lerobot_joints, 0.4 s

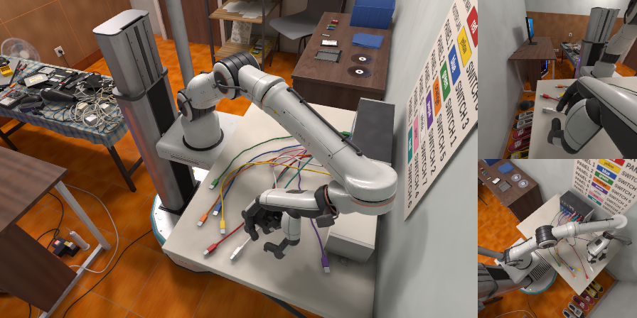R joints 31 44 59 -92 149 120, 458 -439 61, -22 -47 -85, -91 42 1, 8, tips 24 45 154, 25 87 157, 9 62 105, -14 58 93, -31 56 85. Torso joints 369. Base. Camera 557 -735 698, -29 62 -73, 93 37 -5
{"j1.pos": 31.5, "j2.pos": 44.1, "j3.pos": 58.6, "j4.pos": -92.5, "j5.pos": 148.6, "j6.pos": 120.0, "grip.pos": 6, "thumb_x.pos": 23.9, "thumb_y.pos": 45.5, "thumb_z.pos": 154.2, "index_x.pos": 25.2, "index_y.pos": 87.4, "index_z.pos": 156.9, "middle_x.pos": 9.1, "middle_y.pos": 62.0, "middle_z.pos": 104.8, "ring_x.pos": -14.1, "ring_y.pos": 57.6, "ring_z.pos": 93.2, "little_x.pos": -30.6, "little_y.pos": 55.5, "little_z.pos": 84.8, "t1.pos": 368.6, "forward.pos": 0.0, "left.pos": 0.0, "turn_left.pos": 0.0}

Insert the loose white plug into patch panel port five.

{"j1.pos": 31.6, "j2.pos": 40.7, "j3.pos": 69.5, "j4.pos": -84.0, "j5.pos": 135.2, "j6.pos": 129.4, "grip.pos": 3, "thumb_x.pos": 24.1, "thumb_y.pos": 47.8, "thumb_z.pos": 154.6, "index_x.pos": 25.4, "index_y.pos": 85.2, "index_z.pos": 156.0, "middle_x.pos": 9.1, "middle_y.pos": 62.0, "middle_z.pos": 105.9, "ring_x.pos": -14.1, "ring_y.pos": 56.6, "ring_z.pos": 94.2, "little_x.pos": -30.3, "little_y.pos": 55.3, "little_z.pos": 83.9, "t1.pos": 368.6, "forward.pos": 0.1, "left.pos": -0.1, "turn_left.pos": 0.0}
